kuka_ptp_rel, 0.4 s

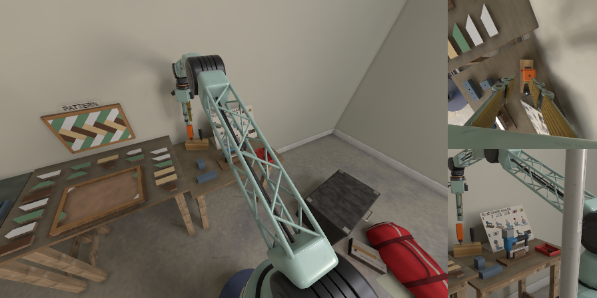R joints -7 63 43 1 74 -59, 1085 132 287, 0 1 -100, 91 -41 -1, 44. Torso joints 150. Base. Head -18 41. Camera 60 185 867, 72 -23 -66, -30 -95 0

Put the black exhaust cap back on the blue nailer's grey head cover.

PTP_REL {A1 0.00, A2 -6.47, A3 14.67, A4 -0.31, A5 -8.27, A6 16.64}
